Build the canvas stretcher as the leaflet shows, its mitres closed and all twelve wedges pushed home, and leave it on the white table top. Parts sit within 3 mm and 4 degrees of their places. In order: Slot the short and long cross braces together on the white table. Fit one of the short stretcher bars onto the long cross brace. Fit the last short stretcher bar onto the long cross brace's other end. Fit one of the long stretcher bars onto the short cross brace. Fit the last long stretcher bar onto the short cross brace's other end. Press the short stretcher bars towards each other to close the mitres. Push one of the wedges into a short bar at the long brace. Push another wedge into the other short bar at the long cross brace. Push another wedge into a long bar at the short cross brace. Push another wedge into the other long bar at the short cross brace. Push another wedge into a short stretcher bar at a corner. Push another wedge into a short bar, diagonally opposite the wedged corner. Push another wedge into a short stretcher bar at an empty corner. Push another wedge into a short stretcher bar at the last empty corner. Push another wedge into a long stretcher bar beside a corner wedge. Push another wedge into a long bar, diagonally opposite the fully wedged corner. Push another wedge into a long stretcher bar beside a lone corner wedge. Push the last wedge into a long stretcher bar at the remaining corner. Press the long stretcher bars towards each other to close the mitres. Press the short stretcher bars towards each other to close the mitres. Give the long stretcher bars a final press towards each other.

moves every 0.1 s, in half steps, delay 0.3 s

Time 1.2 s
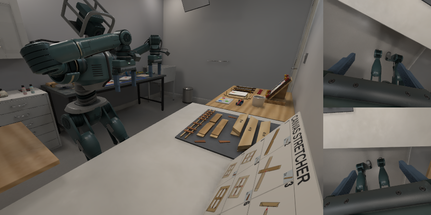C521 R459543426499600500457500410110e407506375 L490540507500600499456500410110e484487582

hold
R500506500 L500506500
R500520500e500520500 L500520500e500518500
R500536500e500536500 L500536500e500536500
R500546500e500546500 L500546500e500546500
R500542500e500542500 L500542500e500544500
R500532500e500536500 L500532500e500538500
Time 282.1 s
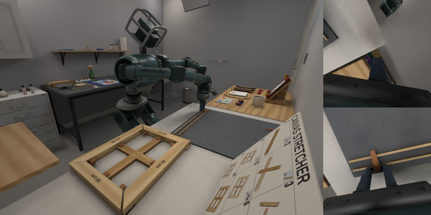C521 R574602505499600499442499419026e522530455 L579588557500600499480501598000e562527631

hold
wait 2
R499492498 L504500509500490500530
R499480498 L508498521500480500500
R500464500 L512496536500464500500
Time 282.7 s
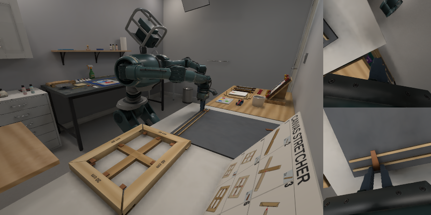C521 R574602505499600499442499419017e522530455 L579588557500600499480501598000e562527631

R501456502 L517496549500450500500
R500464500e501474502 L518496559500440500500
R500480500 L520498563501436502500
R500492500 L520498563501436502500
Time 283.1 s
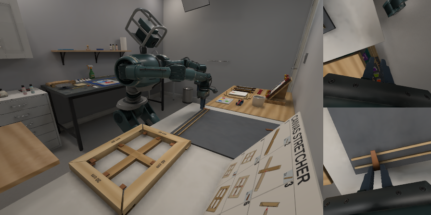C521 R574596505499600499442499419017e521527455 L581587564500600498457501590026e557528636

L522498562502436499500
L522498562502436499500
L520498563500436500500
L520498563500436500500
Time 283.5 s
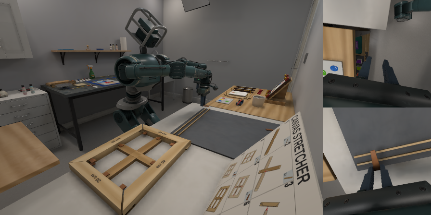C521 R574593505499600499442499419017e521525455 L586587577500600498421501561030e549529644

L520498563502436499500
L522498562503436501500
L522498562501436502500
L522498562500438500500
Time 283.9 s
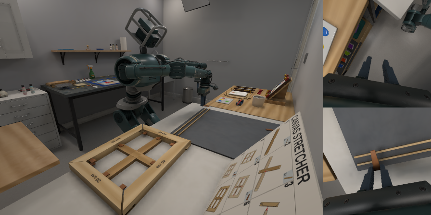C521 R574593505499600499442499419017e521525455 L590586590501600499402501519030e542530649

L519498561500438500500
L518498559502438499500
L519498555502442499500
L515498544500456500500e490506506
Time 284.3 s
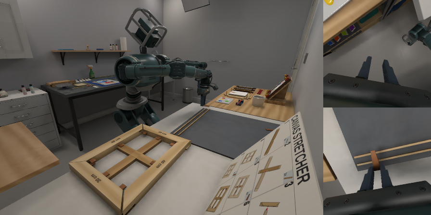C521 R574593505499600499442499419017e521525455 L594586603500600499403500474030e536530652

L509500529500472500500e493506503
L505500513500486500500e496504501
Le500500500
L500500500
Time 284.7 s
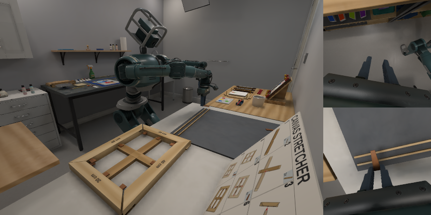C521 R574594505499600499442498419017e521525455 L597586613500600499417500444030e533531654

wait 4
L499500498
hold
hold
hold
B500500498
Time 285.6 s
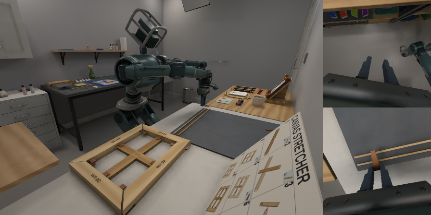C521 R574593505499600499442499419017e521525455 L597586613501600499418500442030e533531654

B500500492
B501500484
B502501475
B502501467
B502501458
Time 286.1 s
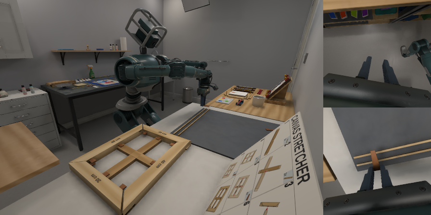C521 R574593504499600499441498420017e519525453 L598586611501600499417500444030e536531652

B502501451
B503502444
B503502437
B504502431
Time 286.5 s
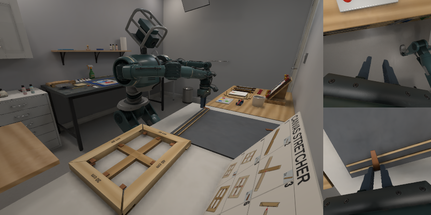C521 R570593492499600499433499426017e510525448 L606586597500600499412500452030e550531643

B504502427
B504502422
B504502419
B504502416
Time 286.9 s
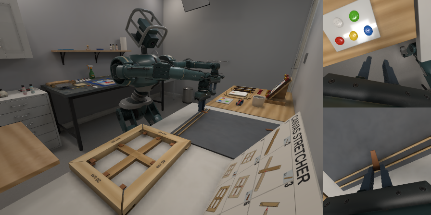C521 R562593473499600499420499440017e494525440 L616586569500600499405500469030e570531624

B504502414
B505502413
B505503413
B505503415
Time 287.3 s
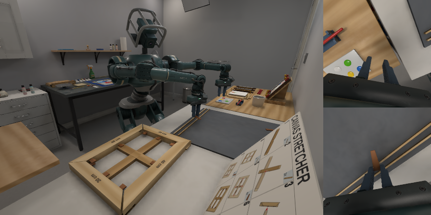C521 R546594452499600500408499460017e471525436 L621586532500600499400500493030e589531596

B504502416
B504502419
B504502423
B504502427
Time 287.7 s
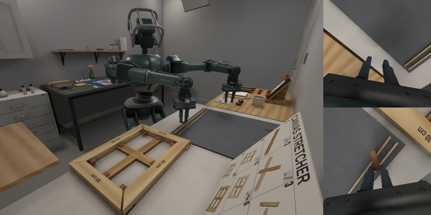C521 R524593434499600500401499484017e448525437 L617586493499600499402500518030e602531563

B503502433
B503502439
B503501445
B503501452
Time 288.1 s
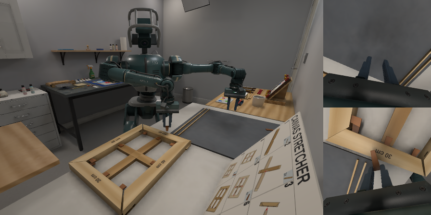C521 R501594423499600500400499506017e428525442 L605586460499600499408500539030e606531533

B502501460
B501501469
B501501477
B501501485
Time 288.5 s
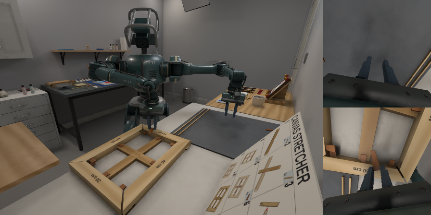C521 R484594419499600500402499522017e416525448 L593586440499600499415500553030e605531513

hold
hold
hold
L509500501500490500500 B500500499
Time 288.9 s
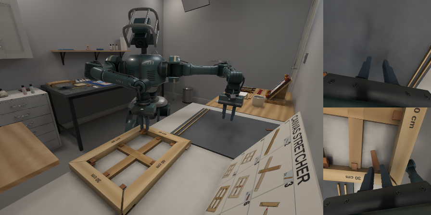C521 R478594418499600501404499528017e412525450 L587586432499600499418500558030e604531506

L522502500500480500500
L539504502500462500500
L555506503500448500500
L566506505500440500500
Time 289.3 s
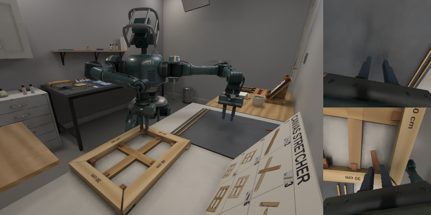C521 R478593418499600500404499528017e412525451 L588586432499600499416500554030e604531506

L569504506501436497500
L569502506501434497500
L568500504499434498500
L570500503500434500500
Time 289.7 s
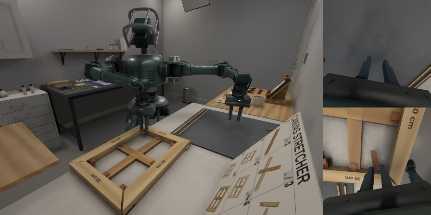C521 R478593418499600500404499528017e412525451 L600587433499600499402499520030e604531509

L570500505500436500500
L568502504499436498500
L568500504499434498500
L568500504499434498500
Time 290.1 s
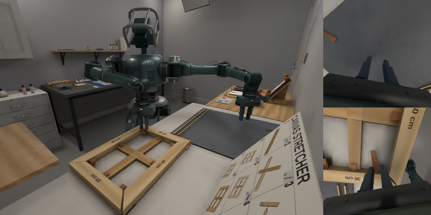C521 R478593418499600500404499528017e412525451 L614587434500600499404499472030e604531508

L570502503500436500500
L570506503500436500500
L568512504499436498500
L564522505499438498500
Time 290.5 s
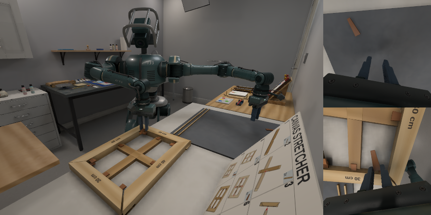C521 R478593418499600500404499528017e412525451 L629587435500600499427499431030e604530506

L560530505499444498500
L544538503499458498500
L529542502502474499500
L513536501500488500500
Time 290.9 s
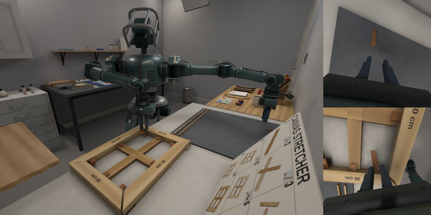C521 R478593418499600500404499528017e412525451 L642590435500600499465499406030e603531499

L504526499
L500512500
L500504500
hold
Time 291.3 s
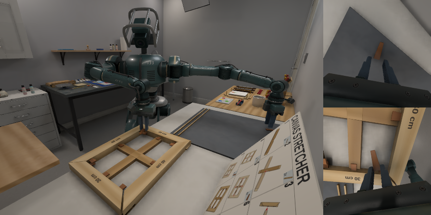C521 R478594418499600501404499528017e412525451 L648598436500600499481499402030e602532495

hold
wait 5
L500506500500504500500
L499512503502506499500
L497520503502506499500
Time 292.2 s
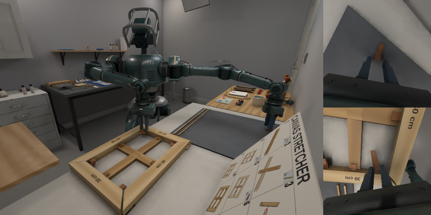C521 R478593418499600501404499528017e412525451 L648599436501600499481499402030e602532495

L498522501500504500500
L497516499
L499508498500502500500
hold
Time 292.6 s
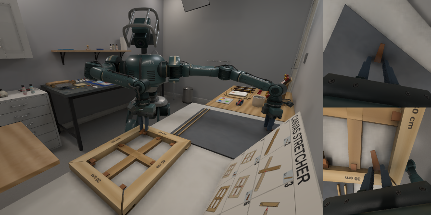C521 R478593418499600500404499528017e412525451 L647603436501600500477500403030e602533495

L500502500
hold
L500502500500500500470
hold
hold
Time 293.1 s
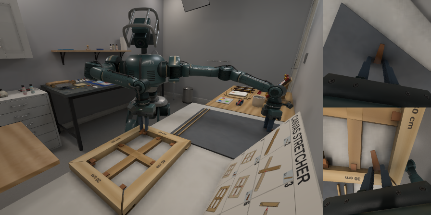C521 R478593418499600500404499528017e412525451 L647604436501600499477499403030e602533495

hold
hold
hold
hold
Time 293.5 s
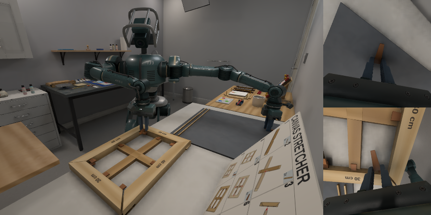C521 R478593418499600500404499528017e412525451 L647604436501600499476499403018e602533495

hold
R489494511497506497500 L501490502
R477488524495512491500 L501478502
R458482542490522485500 L494456500500502500500
R442484556488530479500 L484442498500508500500
R431496567486534475500 L464440495500522500500
R432512569490532474500e382498543 L441448492501538502500
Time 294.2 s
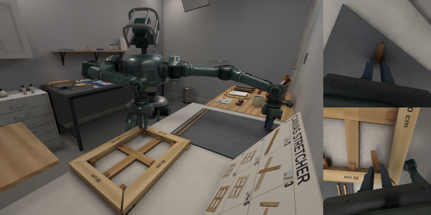C521 R473592422504600496407505536017e402523452 L647599436501600500476500403018e603532496

R447532557493526477500 L417464491503552501500
R464546540496518484500 L404478490503560503500
R483548522497510493500 L397490488501564504500
R495544508499504498500 L394498487501566504500
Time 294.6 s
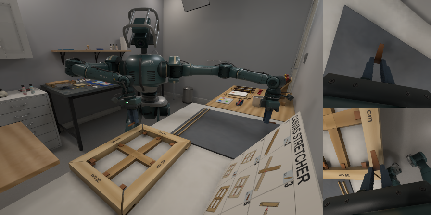C521 R461592434518597486418523553017e378522459 L638589435501600499458500409018e604531503

R500528500 L394502487501566504500
R499514498 L394502487501566504500
R500504500 L394502487500566504500
L394500487500566504500
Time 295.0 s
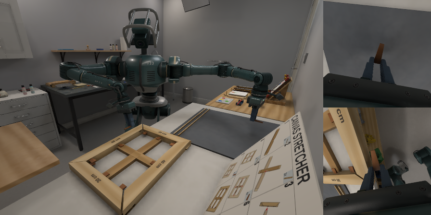C521 R458602438522596483423528558017e375528461 L614587432500600501418500443018e604530506

L394500487500566504500
L394500487500566504500
L394502487500566504500
L394502487500566504500
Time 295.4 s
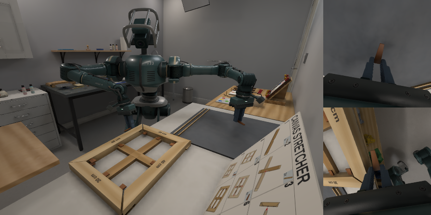C521 R458603438522596483423528557017e375528461 L595587430498600501402499481018e604531503

L394500487500566504500e490502450
L395500489500564504500e487500445
L394500487500564504500e483500440
L396500486498566505500e478502436
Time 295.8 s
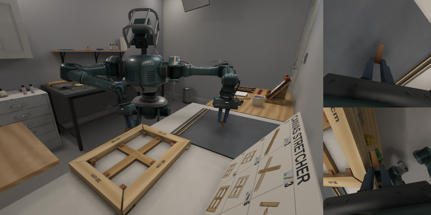C521 R458603438522596483423528557017e375528460 L573587427497600502404496529018e602532495

L396498486498566505500
L395500489498566505500
L395500489498564505500
L394500487498564505500
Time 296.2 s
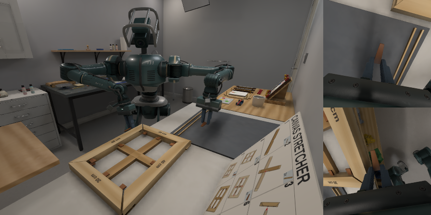C521 R458603438522596483423528557017e375528460 L548587424495600503432495573018e598532482

L394500487498566505500e448500426
L394500487498566505500
L394500487498564505500
L394500487496564506500
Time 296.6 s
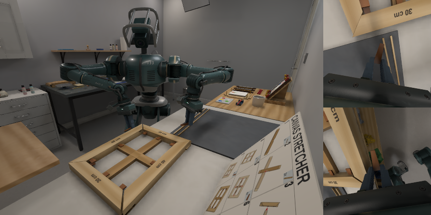C521 R458603438522596483423528557017e375528460 L529587422494600504468494595018e588533466

L396504486496564506500
L397508488497566508500
L401518488498562505500
L411530491496556506500e429514461
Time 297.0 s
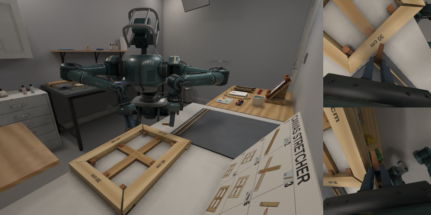C521 R458602438522596483423528557017e375528460 L507587419493600505515496599018e574534452

L433542493498542505500e445516474
L457546495497526503500e465520486
L481540496499512503500e483518494
L496530500
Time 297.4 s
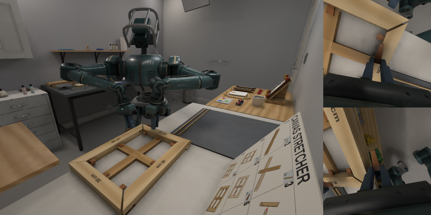C521 R458602438522596483423528557017e375528460 L486593417492599507557499582018e560537444

L500514500
hold
hold
hold
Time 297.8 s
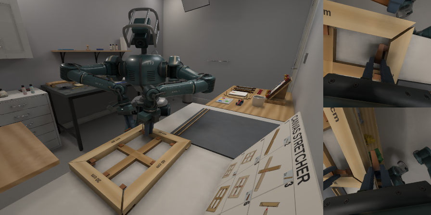C521 R458603438522596483423528557017e375528460 L483599417491599507561500579018e557540443

R501504497 L500500504496498495500
R502508495500498500500 L497500510493496492500
R502510493 L494502513492496490500
R502508493500498500500 L495502515492496490500
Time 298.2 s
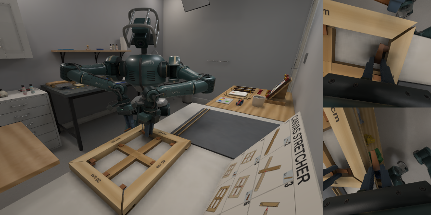C521 R458603438522596483423528557017e375528460 L483600417492599506561501579018e557540443

L494502511
R502502499 L495500508497498497500
L495500504
L497500503
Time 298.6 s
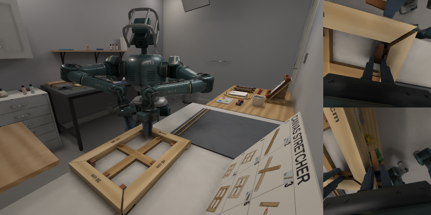C521 R458604436522596483422528556017e376529460 L482600420498600500559501581018e555539442

L497502503
hold
hold
R499500498 L498502501
